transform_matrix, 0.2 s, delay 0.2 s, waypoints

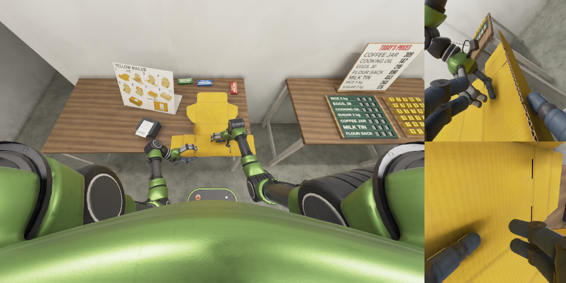R 490 -18 34, 2 72 -70, -2 70 72, 30, tips 0 -24 145, 12 23 146, -12 23 146. L 377 110 92, 19 -96 -21, -50 8 -86, 61, tips 0 43 146, 12 -36 147, -12 -35 147. Base. Head 0 66. Camera 88 2 910, 41 0 -91, 0 -100 0
right matrix: -1.000 -0.015 0.017 0.490 0.001 0.696 0.718 -0.018 -0.022 0.718 -0.696 0.034; gripper: 0.030; thumb: 0.000 -0.024 0.145; index: 0.012 0.023 0.146; middle: -0.012 0.023 0.146
left matrix: -0.845 -0.499 0.193 0.377 -0.269 0.084 -0.959 0.110 0.462 -0.863 -0.205 0.092; gripper: 0.061; thumb: 0.000 0.043 0.146; index: 0.012 -0.036 0.147; middle: -0.012 -0.035 0.147
base: 0.000 0.000 0.000
head: 0.001 1.152

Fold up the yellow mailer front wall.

right matrix: -1.000 -0.009 0.010 0.486 0.001 0.699 0.715 -0.021 -0.013 0.715 -0.699 0.024; gripper: 0.062; thumb: 0.000 -0.057 0.147
left matrix: -0.789 -0.575 0.219 0.412 -0.351 0.129 -0.927 0.112 0.505 -0.808 -0.304 0.095; gripper: 0.049; thumb: 0.000 0.031 0.145; index: 0.012 -0.035 0.147
base: 0.001 0.000 0.000
